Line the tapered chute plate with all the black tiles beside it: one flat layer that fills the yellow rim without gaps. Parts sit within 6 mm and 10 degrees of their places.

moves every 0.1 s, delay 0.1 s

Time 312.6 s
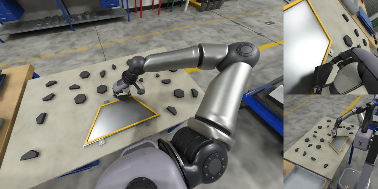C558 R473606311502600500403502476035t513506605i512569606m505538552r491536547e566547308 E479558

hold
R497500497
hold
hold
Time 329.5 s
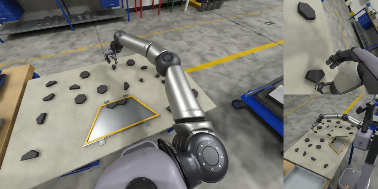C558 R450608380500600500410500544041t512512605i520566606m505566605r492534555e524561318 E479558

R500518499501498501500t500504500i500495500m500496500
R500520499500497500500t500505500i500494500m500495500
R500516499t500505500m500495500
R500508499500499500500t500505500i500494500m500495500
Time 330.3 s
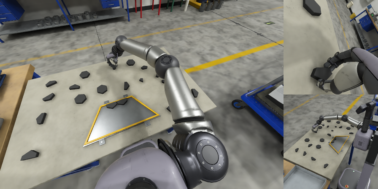C558 R450614380500600500409500542026t513518605i520556606m505559606r492534555e524564319 E479558

Rt501510498i499497499m500496499r500500499
Rt501512497r500500497
Rt501511498i500496499m500496499
Ri499495499m500495499
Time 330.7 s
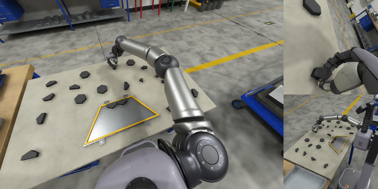C558 R450614380500600500409500542024t513520604i520555606m505559605r492534553e524564319 E479558

Rr500500498
Rr500500498
hold
R500498499t500511497m500495498r500500498e501504501
R500492499i500495498r500500498
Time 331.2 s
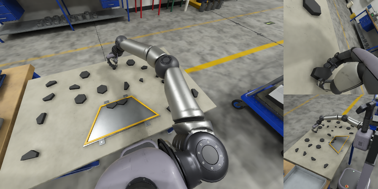C558 R450614380500600500409500542024t513520604i520555606m505558605r492534550e524564319 E479558

R500484497500499500500i500494498r500501498
R499476488500493500500m500494498r500501498
R499472476500484500500t501512498
R498476457500470499500r500501499
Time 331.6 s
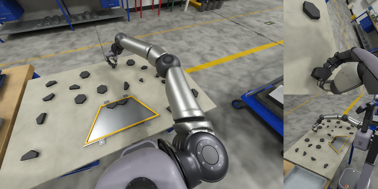C558 R450609377500600500407500536024t512520604i521554605m505558605r492535548e526562319 E479558

R498482441500458498500r500501499
R498488430500450498500t501513497m500493498
R498492425500446498500i498494498
R498494422500444498500e505505501
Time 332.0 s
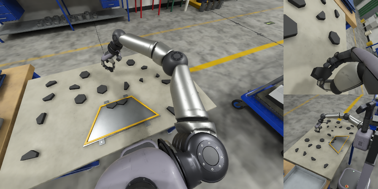C558 R450604358502600501401502489024t513520605i520554605m506558605r492536547e531560319 E479558

R498496421500444498500
R498498421500444498500
R498500422500444498500
R498502422501444498500e483504499
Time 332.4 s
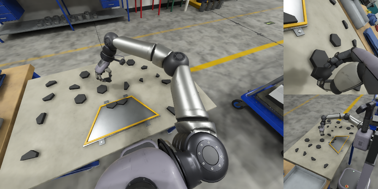C558 R449603334503600504425505434024t513520605i520555605m506558605r492536547e530561319 E479558

R498504421501444498500e478503498
R498506421501444498500e473504497
R499507423501445499500e469504496
R499506433501451499500
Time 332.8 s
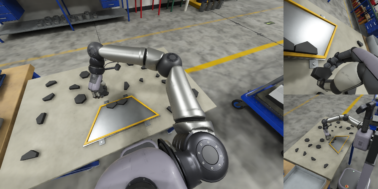C558 R449605310501600507476507403024t513520605i520555605m506558605r492536547e523562319 E479558

R500505446501460500500
R500503465501474500500
R500502481
hold
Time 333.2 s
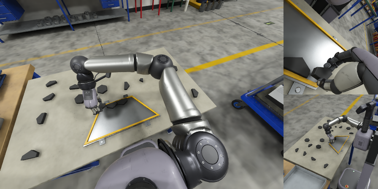C558 R449607296499600508511508401024t513520605i520555605m506558605r492536547e517562317 E479558

R500500497
hold
hold
R500505498500498499500
R500510497500495499500
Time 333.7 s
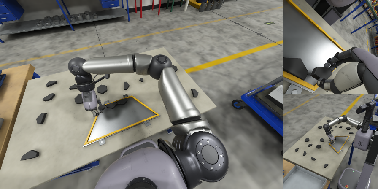C558 R449607296499600508512508401024t513520605i520555605m506558605r492536547e516562317 E479558

R499514497
R499514498
R500511502
R500506507t500510498i500496499m500495499
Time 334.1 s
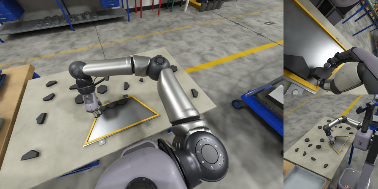C558 R449611295499600508517508402024t513520605i520555605m506558605r492536547e515564317 E479558

Rt500503500i500499500m500498500
Rt500499500i500501500m500501500
R500500501t500498500i499502500m500502500
Rt500497500i500503500m500503500
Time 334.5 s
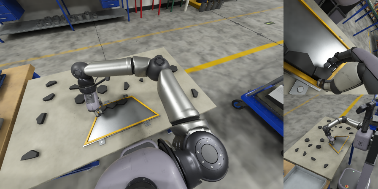C558 R449612297499600508517508402027t512518605i520556605m505559605r492536547e515565317 E479558

Rt500496500i500504500m500504500
Rt500495500i500507500m500504500r500499504
Rt500497500
Rt500499500r500499504
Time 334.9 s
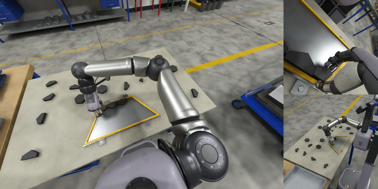C558 R449612297499600508517508402036t512514605i520561605m506564606r492535549e515565317 E479558

Rt500501500r500499505
R500498500t500499500i500503500m500502500
R500494500
R500488499i500502500r500500502
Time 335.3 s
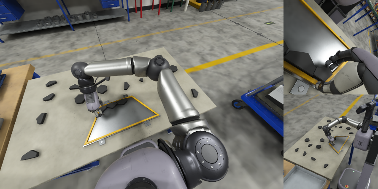C558 R449612297499600508517508402039t512514605i520565605m506565606r492534554e515564317 E479558

R500482499r500500501e499494499
R500480499e499494499
R500484499
hold
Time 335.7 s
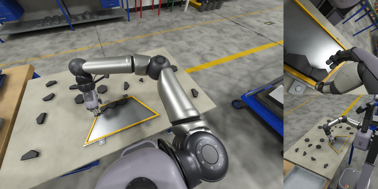C558 R449607297499600508517508402041t512513605i520566605m506566606r492534555e515562317 E479558

hold
hold
hold
B500499500
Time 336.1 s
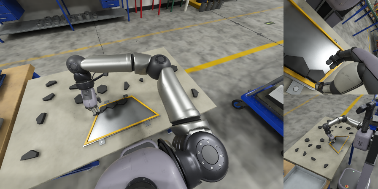C558 R449605297499600508517508402041t512513605i520566605m506566606r492534555e515562317 E479558

B497490501
B493476502
B490463503
B489457504
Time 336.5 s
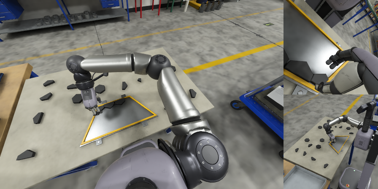C558 R449605297500600508517508402041t512513605i520566605m506566606r492534555e516562317 E479558

B490461504
B494474502
hold
hold
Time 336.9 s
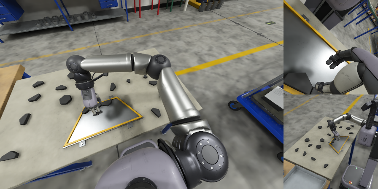C558 R448605297499600508517508402041t512513605i520566605m506566606r492534555e513562316 E479558

hold
hold
hold
hold
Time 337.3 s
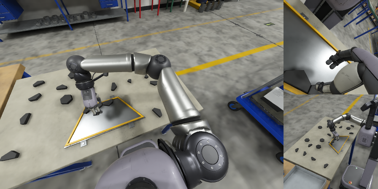C558 R449605297499600508517508402041t512513605i520566605m506566606r492534555e515562317 E479558

hold
R503499507500508500500t500502500i500498500m500497500
R507498516500518500500t501504499m500498499
R514497530499534500500t501509499i500496500m500496499r500500498
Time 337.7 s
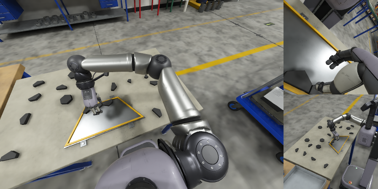C558 R450605299500600508510508401038t512514605i520565605m506564605r492534555e518562317 E479558

R519496542499547500500t500502500i500499500m500498500r500500501e550499508
R523496550498556501500t500499500i500499500m500500501r500500501e560498506
R525496553498559501500m500501500r500500501e563498502
R526496554499560501500t500498500e561497498
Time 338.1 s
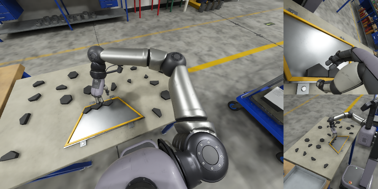C558 R456604313503600506457506410034t513516604i520563605m506563605r492534556e534561319 E479558

R525496554499561501500e557495494
R525498554499561501500e552494491
R525499554499561502500e547493489
R525500554500561502500e541493488
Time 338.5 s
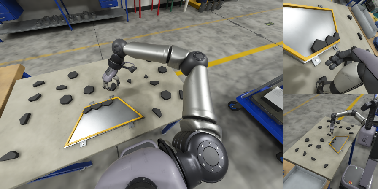C558 R464604331505600502410505456035t513516604i520563605m506564605r492534556e551559317 E479558

R525501554500561502500
R525502554500561502500
R525502554501561502500
R525503554501561502500e512485491
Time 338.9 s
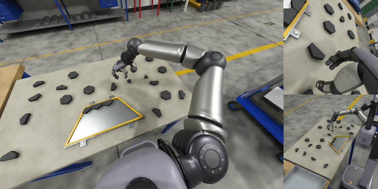C558 R472605348504600499402504522035t513516604i520563605m506564605r492534556e560556313 E479558

R525504554502561502500e504486494
R525506554502561502500e495487498
R524506553502560501500e487487501
R521505546502553501500e482490504
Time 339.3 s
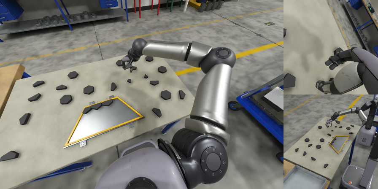C558 R480606365501600498436502577035t513516604i520563605m506564605r492534556e560551312 E479558

R517504538502543500500
R511502524502528500500
R506501513
hold
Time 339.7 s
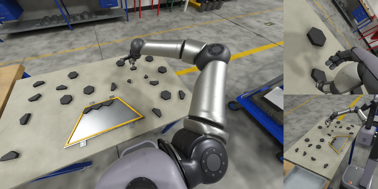C558 R485608375499600499469500595035t513516604i520563605m506564605r492534556e555550313 E479558

R500499500501503499500
hold
R499499499
R499499499500500500500
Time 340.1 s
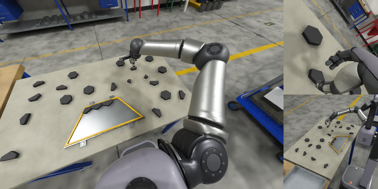C558 R485608375500600500472500596035t513516604i520563605m506564605r492534556e555549314 E479558

hold
hold
R501509498500501500500
R502518498t500504500i500496500m500496500
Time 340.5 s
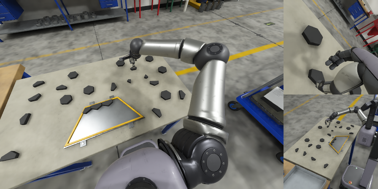C558 R485608376500600500472500596035t513516604i520563605m506564605r492534556e555550314 E479558

R502521498t500505500i500495500
R501516499500501500500i500495500m500496500
Rt500504500i500495500m500496500
Rt500504500i500495500m500496500
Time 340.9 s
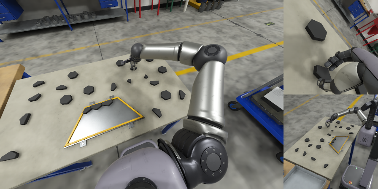C558 R485614375500600500473500596025t513521604i520557605m506559605r492534556e555551314 E479558

R500501499i500495500m500496500
Rt500499500i500499500m500496500
Rm500495500
Rt500505499i500497499m500499500
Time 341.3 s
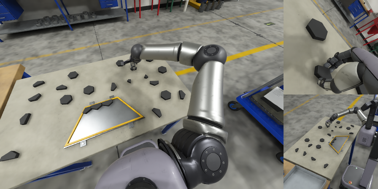C558 R485614375500600500473500596022t513520605i520555606m506555605r492534556e555551314 E479558

Rt501511498i499494499m500499499r500500498
Rt500509498i500496499m500500499
Rt500509498i499496499m500498499r500500497
Ri499495499
Rt501509498m499497499r500500498
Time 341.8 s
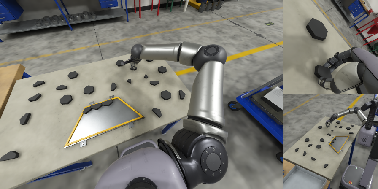C558 R486614375500600500473500596020t512523604i520555606m506556605r492534553e555551314 E479558

Rr500500498
R499498499i499494498r500500498
R499492499r500500498
R498484497t502510498m500496499r500500498
R495475488501502500500r500501498
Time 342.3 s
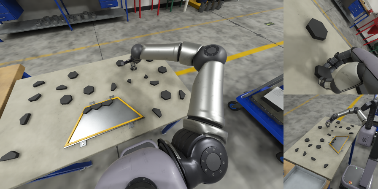C558 R486613375500600500473500596020t512523604i520554605m505555605r492534550e555551314 E479558

R491471474502505500500r500501498e505486493
R485474453502509500500t501510497e504483492
R480480434503512500500t501511497r500501499
R477487422503514500500i499493498r500501499
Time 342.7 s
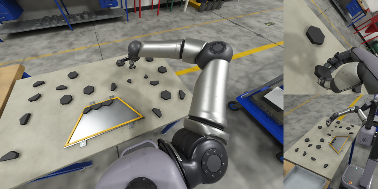C558 R483606367500600501479499598019t513523604i520555605m505555605r492535548e555546312 E479558

R476493416504515500500t501512497m500496498
R476498414504515500500r500501499e470478496
R476501414504515500500e459479497
R475504414504515500500e448482497
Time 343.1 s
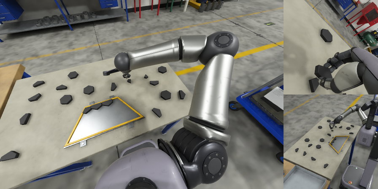C558 R475603341500600505494495600019t513523604i520555605m505555605r492536547e548538310 E479558

R475507416504515500500e438483495
R478508426503514500500e438488494
R483508439502511499500e446492493
R489506460501507499500
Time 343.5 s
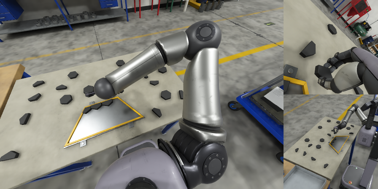C558 R468605316501600510510490599019t513523604i520555605m505555605r492536547e530533309 E479558

hold
R498501491
hold
hold
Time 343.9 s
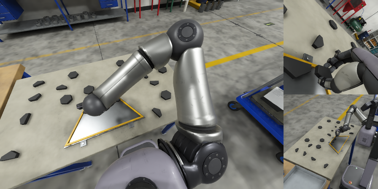C558 R466607309502599510514489598019t513523604i520555605m505555605r492536547e525533308 E479558

hold
R499505500500501500500
R500510500501501501500
R500514500
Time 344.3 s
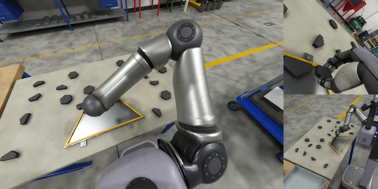C558 R466608309502599510515490598019t513523604i520555605m505555605r492536547e524534308 E479558

R499514500
R497511502
R495507504t500509498i499494498m500497499
R495503504t500503500i500498500m500499500
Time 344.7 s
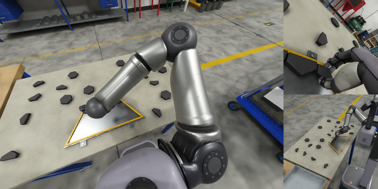C558 R465612310501599511515489598019t513523604i520554605m505555605r492536547e522535308 E479558

Rt500499500i500501500m500501500
Rt501498500i500503500m500502500
Rt501497500i500504500m500504500
Rt501496500i500505500m500505500
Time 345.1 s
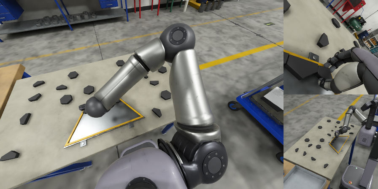C558 R465612310501599511515489598024t513520605i520557605m505557605r492536547e521535309 E479558

Rm500503500
Ri500503500m500501500
Rt500499500i500502500r500499503
Rm500501500r500499504
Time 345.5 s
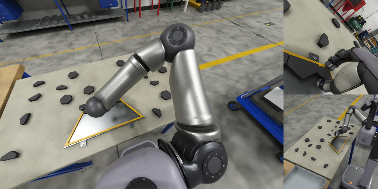C558 R465612310501599511515489598031t513517605i520561605m505560605r492536547e521535309 E479558

R500498500t500498500i500502500m500503500r500499504
R500494500i500502500r500499505
R500488499r500499504
R500482499r500499504e507495498
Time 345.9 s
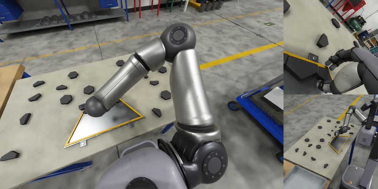C558 R465611311501599511515489598035t513516605i520563606m505563605r492535553e522535308 E479558

R500480499
R500484500
hold
hold
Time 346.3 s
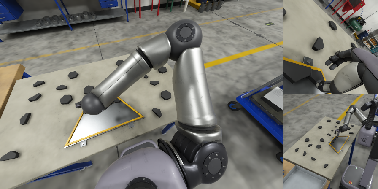C558 R465606311501599511515489598035t513516605i520563606m505563605r492534555e524533308 E479558

R499499499
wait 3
Rt499497501i499504501m500497499
Rt499489501i497512501m499484490
Rt500481500i496520500m499477476
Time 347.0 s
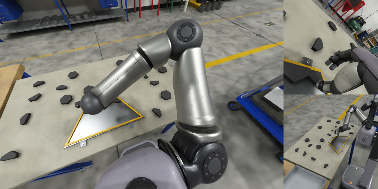C558 R465605310501599511515489598037t513514605i519566606m505561604r492534555e524533308 E479558

Rt500478498i495519498m500478463
Rt500483498i495514497m501488472
Rt500491498i497506498m501498484
Rm501500493
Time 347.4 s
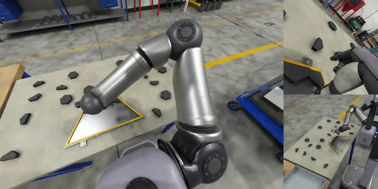C558 R465605310501599511515489598057t512492604i514587605m505537568r492534555e524533308 E479558

hold
R500499502t500508501i499496501
R500498511499499500500t500507501i499492501
R499497525499498500500t500506502i500493502m500500498r500500499
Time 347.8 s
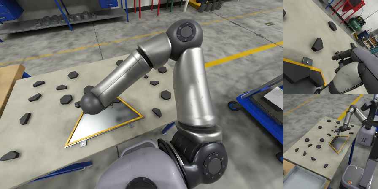C558 R465605311501599511515489598055t512494604i513586605m505537563r492534555e525533308 E479558

R498496545498496500500t500503500i500497500m500500499r500499500e521508507
R497495563498495500500t500503500i500498500r500499500e525512510
R497495575497494500500t500508501i500493501m500500499r500500499e524515511
R497496581497493500500t500501500i500498500m500500501r500501500e520517511
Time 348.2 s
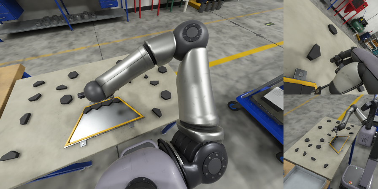C558 R464604325501600508511492599047t513499605i513580606m505537562r492533555e532536310 E479558

R497498583497493500500t500502500i500498500m500499500e513519511
R497500583498492500500t500505500i500494500m500500499r500500499e506521511
R497503583498492500500t500499500i500501500m500500501r500500501e498523511
R497505583498492500500t500504500i500496500m500500499r500500499e491525511
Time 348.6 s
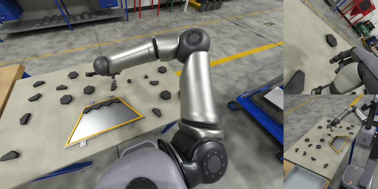C558 R463604351501600504504496600039t513503605i513574606m505537561r492534554e534542314 E479558

R497507583498493500500t500496499i500504499m500500501r500500501e482529511
R497508581498493500500i500503499
R497508571498494501500
R497507557499495501500i500502500
